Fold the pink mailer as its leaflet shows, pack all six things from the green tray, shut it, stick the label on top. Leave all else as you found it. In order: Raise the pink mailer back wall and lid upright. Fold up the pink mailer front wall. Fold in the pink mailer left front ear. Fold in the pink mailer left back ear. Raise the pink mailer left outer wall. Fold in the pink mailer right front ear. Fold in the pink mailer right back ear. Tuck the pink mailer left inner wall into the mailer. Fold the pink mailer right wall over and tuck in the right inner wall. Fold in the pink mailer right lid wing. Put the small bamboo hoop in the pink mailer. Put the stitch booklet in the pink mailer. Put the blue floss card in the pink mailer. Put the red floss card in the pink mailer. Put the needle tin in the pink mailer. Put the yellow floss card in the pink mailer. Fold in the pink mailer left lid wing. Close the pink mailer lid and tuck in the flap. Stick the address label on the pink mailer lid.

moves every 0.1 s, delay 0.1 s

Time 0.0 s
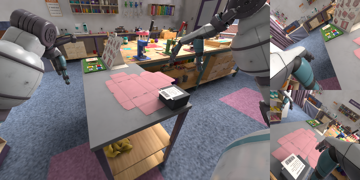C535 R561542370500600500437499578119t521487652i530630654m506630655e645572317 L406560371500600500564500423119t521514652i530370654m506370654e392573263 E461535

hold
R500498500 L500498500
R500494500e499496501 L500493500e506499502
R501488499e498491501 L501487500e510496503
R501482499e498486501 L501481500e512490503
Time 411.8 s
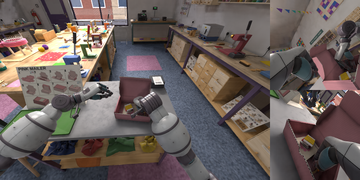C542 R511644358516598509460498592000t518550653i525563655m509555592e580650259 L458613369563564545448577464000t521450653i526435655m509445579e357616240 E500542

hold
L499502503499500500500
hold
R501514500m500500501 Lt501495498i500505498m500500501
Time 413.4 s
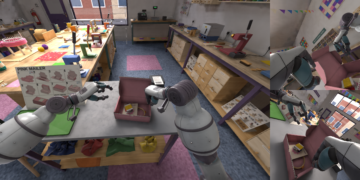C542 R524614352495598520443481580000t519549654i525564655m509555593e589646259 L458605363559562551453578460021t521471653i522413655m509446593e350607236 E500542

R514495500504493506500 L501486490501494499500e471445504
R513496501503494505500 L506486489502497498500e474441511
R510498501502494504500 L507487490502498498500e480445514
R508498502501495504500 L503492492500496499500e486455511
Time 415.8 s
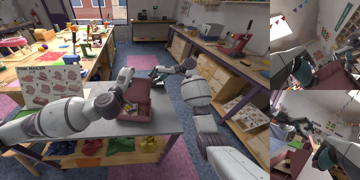C542 R526604388441580490419443516000t519549654i525564655m509555593e590624293 L496583373522556580485583446021t521471653i522413655m509446593e368594288 E500542

R457501503 L504515514
R475501501 L500510506
R492500500 L500503501
hold
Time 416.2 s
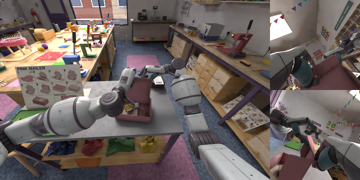C542 R512604389441581491419443516000t519549654i525564655m509555593e582625295 L498587378521556580486583446021t521471653i522413655m509446593e372596289 E500542

hold
hold
hold
R499500499
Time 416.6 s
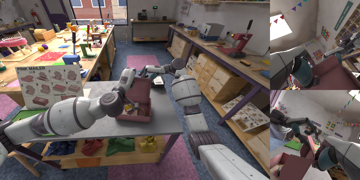C542 R512604390441580491420443516000t519549654i525564655m509555593e582625295 L498588378521556580486583446021t521471653i522413655m509446593e371596289 E500542

R499498497 Lm499500500
R500498497
hold
hold
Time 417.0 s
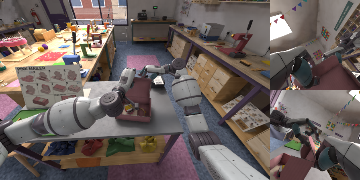C542 R512604389441580492420443516000t519549654i525564655m509555593e582626295 L498588378522556580486583446021t521471653i522413655m508446593e371596289 E500542

hold
hold
Lm501500500
hold
hold
hold
Lm499500500
hold
hold
hold
Lm500500501
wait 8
Lm501499500
hold
hold
Lm499500500
L500500499
R499500499 L500503496
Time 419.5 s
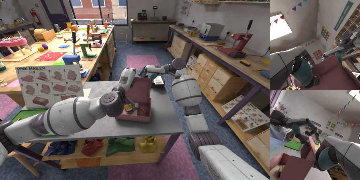C542 R512604389441580491420443516000t519549654i525564655m509555593e582626295 L498588378522556580486583446021t521471653i522413655m509445593e371597289 E500542

L499506492
L499508489
R500500497 L498507487
R499499489 L497507481
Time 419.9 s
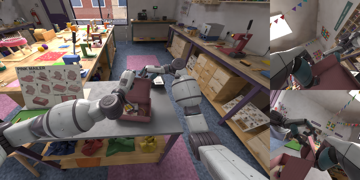C542 R512604388441580491420443516000t519549654i525564655m509555593e582626295 L497589375522556580486583446021t521471653i522413655m508445593e371598288 E500542

R498497482 L496506474
R498497482 L497506472
R498498485 L498508476
R499500489 L498511482
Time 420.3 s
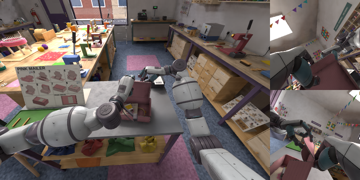C542 R511603383441580492420443516000t519549654i525564655m509555593e583629291 L496592366522556580486583446021t521471653i522413655m508445593e368600283 E500542

R499500492500500500500 L498514485i500501499
R499500494e498504496 L498514490e497504492
R499499495501500499500e498503497 L499513493e498503494
R499500495501501498500 L499511495i500502500e499503495
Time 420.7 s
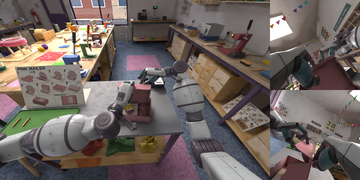C542 R511603379441581492420443516000t519549654i525564655m509555593e583631288 L495597359522556580486583446022t521471653i522412654m508445593e366603278 E500542

R499501496 L500510495i500503500e499504495
R500501497 L500507497e500503497
Li500504500e500501499
Li500504500
